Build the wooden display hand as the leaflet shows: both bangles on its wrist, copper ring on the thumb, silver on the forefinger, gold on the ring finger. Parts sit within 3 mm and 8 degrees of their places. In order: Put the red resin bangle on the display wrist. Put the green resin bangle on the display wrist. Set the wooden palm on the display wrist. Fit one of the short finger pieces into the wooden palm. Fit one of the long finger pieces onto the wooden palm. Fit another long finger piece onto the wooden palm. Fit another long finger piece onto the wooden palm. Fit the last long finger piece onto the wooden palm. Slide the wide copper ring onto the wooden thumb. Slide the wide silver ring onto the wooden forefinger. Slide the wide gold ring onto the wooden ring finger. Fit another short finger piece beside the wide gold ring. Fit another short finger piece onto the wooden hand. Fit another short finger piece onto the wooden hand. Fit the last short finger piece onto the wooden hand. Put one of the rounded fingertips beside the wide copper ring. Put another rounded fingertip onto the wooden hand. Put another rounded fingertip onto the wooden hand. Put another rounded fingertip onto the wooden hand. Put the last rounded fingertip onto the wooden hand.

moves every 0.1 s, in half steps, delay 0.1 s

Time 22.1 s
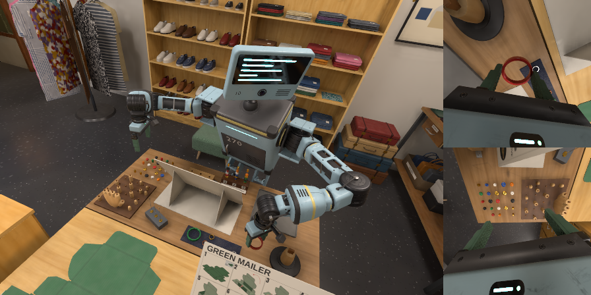C537 R420657462500600500485500401110e414636531 L558698364500600500410500456061e632625378

L604468481500494498500
L604472481500494498500
L598476482500492500500
L571494487
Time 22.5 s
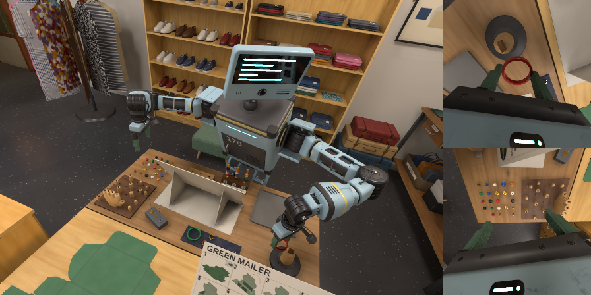C537 R420657462500600500485500401110e414636531 L581691360500600500413500451061e652626389

L542512490500498498500
L520514495
hold
hold
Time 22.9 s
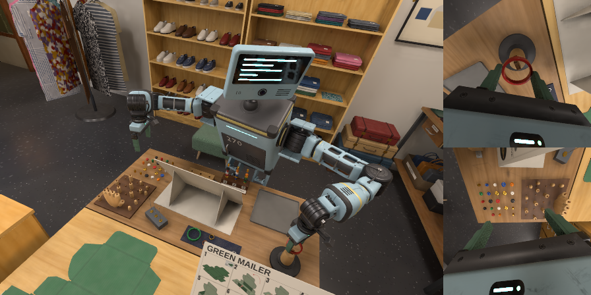C537 R420657462500600500485500401110e414636531 L592692358500600500414500449061e659628394

hold
hold
L498510500
L496522499502500500500
L496528499
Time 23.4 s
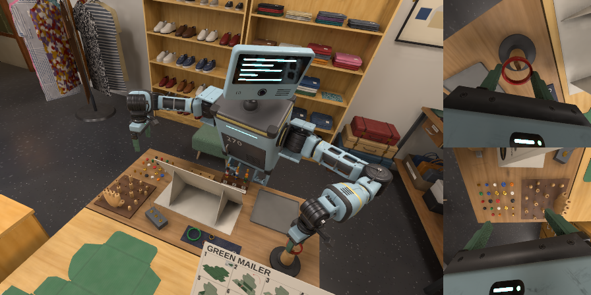C537 R420657462500600500485500401110e414636531 L592693358500600500414500449061e659628394

L498530500
L500544500
L500560500
L500570500e486508488
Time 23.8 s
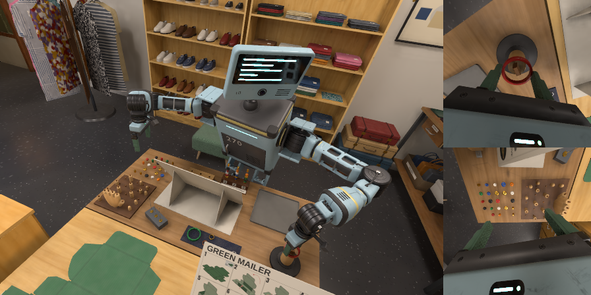C537 R420657462500600500485500401110e414636531 L591700358500600501414501449061e658630393

L498568500
L499554498
L500540500
L502526500
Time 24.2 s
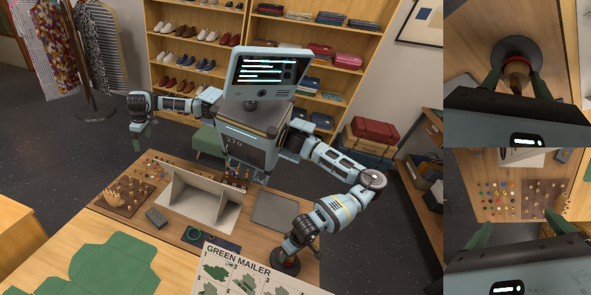C537 R420657462500600500485500401110e414636530 L591714358500600501414501449061e655632391

L500516500
L500508500
L500504500
hold
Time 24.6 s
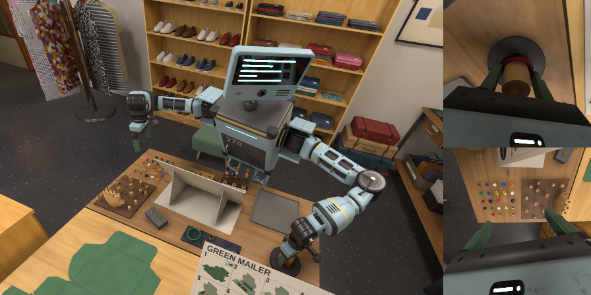C537 R420657462500600500485500401110e414636530 L591718358500600501414501449061e654633390

hold
L500500500
hold
hold
hold
L500500500500500500510
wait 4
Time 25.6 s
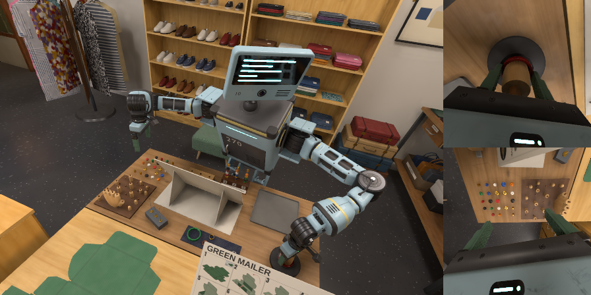C537 R420657462500600500485500401110e414636530 L591718358500600501414501449061e654633390

hold
hold
hold
L500482500
L500460502
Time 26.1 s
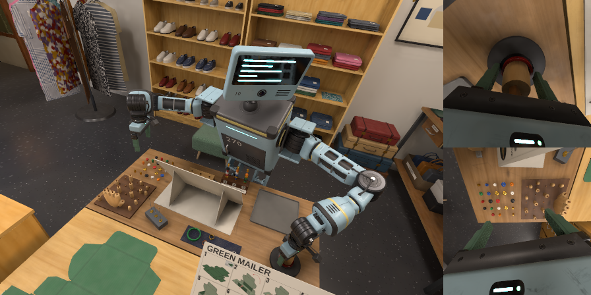C537 R420657462500600500485500401110e414636530 L591718358500600501414501449071e654633390

L500442502
L500432500
L500428500
L496430501
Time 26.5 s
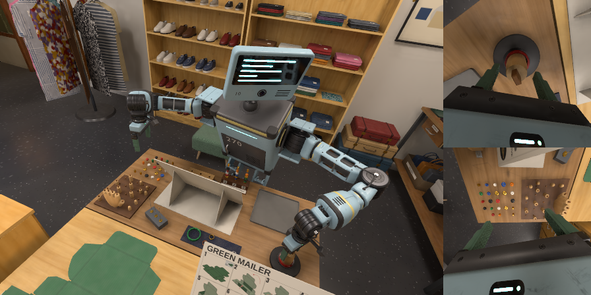C537 R420657462500600500485500401110e414636530 L591704358500600500414500449071e657631392

L465444509502504500500
L430460517504508501500e451472465
L406480521506510500500
L399496524506510500500
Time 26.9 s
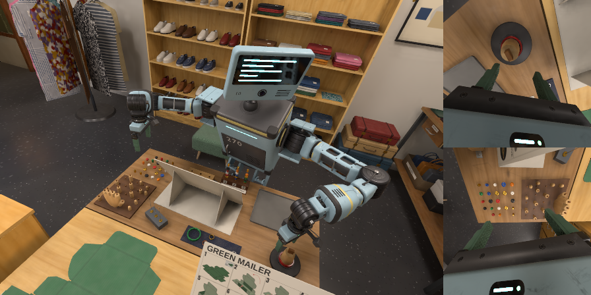C537 R420657462500600500485500401110e414636531 L581693360500600502412501452071e653627389

L397510525506510501500
L398514527505510503500e413492461
L398516526503510503500e411494467
L398516526503510503500e408498472
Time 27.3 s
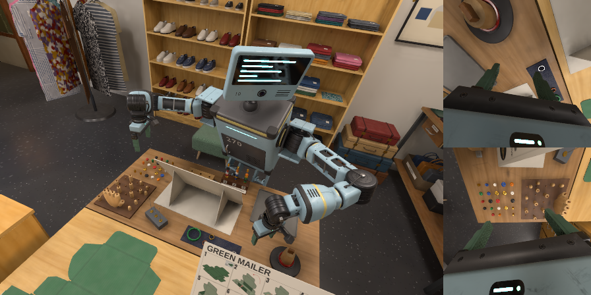C537 R420657462500600500485500401110e414636530 L559696366499600506409502459071e635624380

L398518526505510503500e403502477
L399520524505510503500
L400524526504510501500
L400522526503510503500
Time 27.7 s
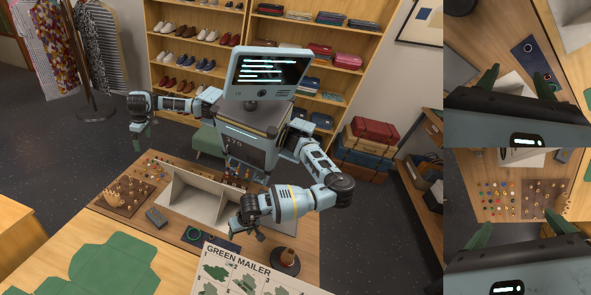C537 R420657462500600500485500401110e414636530 L536700371499599510406502466071e614625375

L400522526505508503500
L401522524505508503500e401518508
L399522524503510503500e403520514
L401524524503510503500e404524521
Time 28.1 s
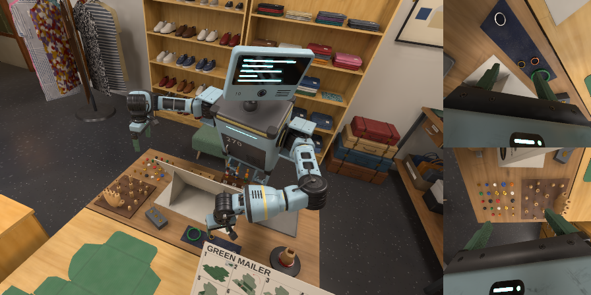C537 R420657462500600500485500401110e414636530 L515705376498599514404502473071e593630375

L405528525503510503500e406528528
L412530523503508505500e413530531
L435532519503506505500
L464530513501504502500
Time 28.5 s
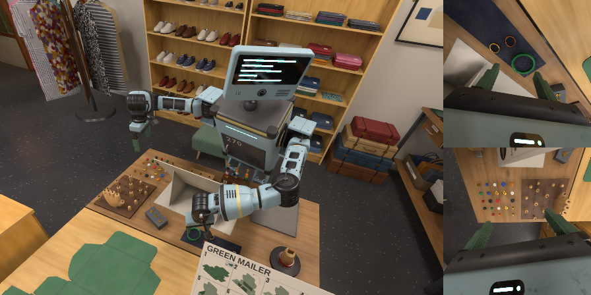C537 R420657462500600500485500401110e414636531 L495711382497599517402501480071e572636380

L486518505
L496506501
hold
hold
hold
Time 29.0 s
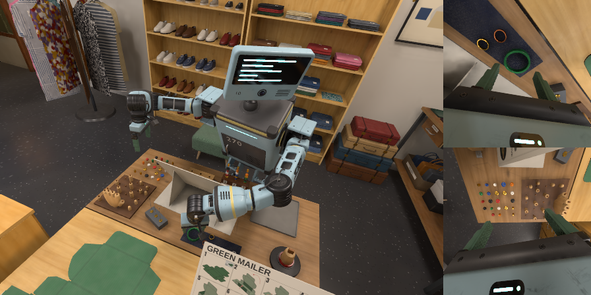C537 R420657462500600500485500401110e414636531 L491714383497598517402500481071e567639383

L502516499
L502532499
L500538500
L498534500
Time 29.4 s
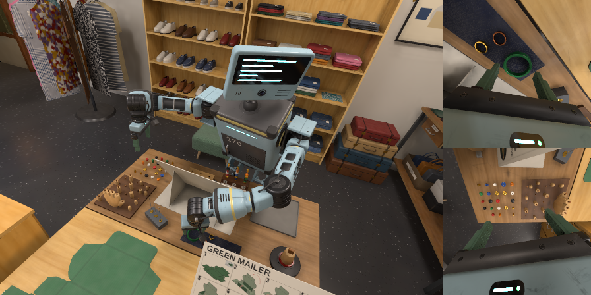C537 R420657462500600500485500401110e414636531 L492719383497598517402500481071e567641383

L500522500
hold
hold
L500500500500500500460
L500500500500500500460
